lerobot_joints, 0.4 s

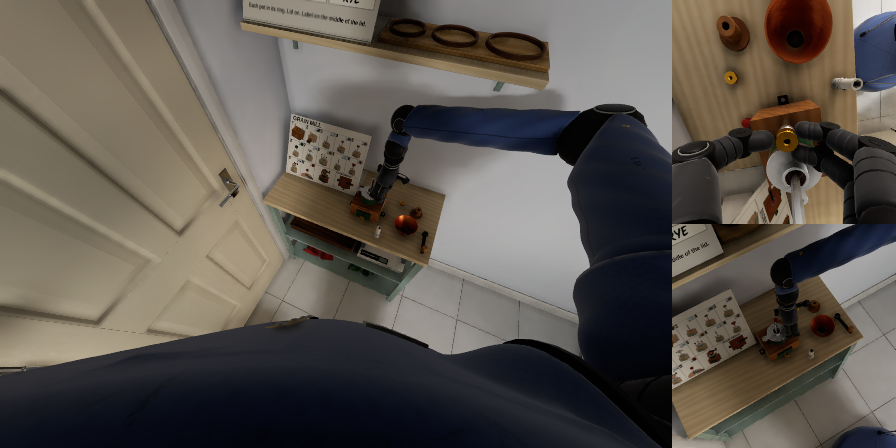R joints 79 28 -103 89 -72 -9 3, 776 -117 137, 0 0 -100, -85 53 0, 22, tips 0 -23 158, 15 22 160, -15 20 160. Torso joints 930. Base. Camera 126 4 930, 51 7 -86, 13 -99 0
{"j1.pos": 79.5, "j2.pos": 28.2, "j3.pos": -102.8, "j4.pos": 89.4, "j5.pos": -71.9, "j6.pos": -9.3, "j7.pos": 2.8, "grip.pos": 14, "thumb_x.pos": 0.0, "thumb_y.pos": -23.3, "thumb_z.pos": 158.4, "index_x.pos": 15.2, "index_y.pos": 21.6, "index_z.pos": 159.7, "middle_x.pos": -15.2, "middle_y.pos": 20.0, "middle_z.pos": 159.6, "t1.pos": 929.9, "forward.pos": 0.0, "left.pos": 0.0, "turn_left.pos": 0.0}

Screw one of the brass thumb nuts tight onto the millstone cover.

{"j1.pos": 83.4, "j2.pos": 26.9, "j3.pos": -109.1, "j4.pos": 90.0, "j5.pos": -68.0, "j6.pos": -5.8, "j7.pos": -42.3, "grip.pos": 14, "thumb_x.pos": 0.0, "thumb_y.pos": -21.7, "thumb_z.pos": 158.4, "index_x.pos": 15.2, "index_y.pos": 23.0, "index_z.pos": 159.8, "middle_x.pos": -15.2, "middle_y.pos": 20.6, "middle_z.pos": 159.5, "t1.pos": 928.8, "forward.pos": 0.1, "left.pos": 0.1, "turn_left.pos": 0.0}
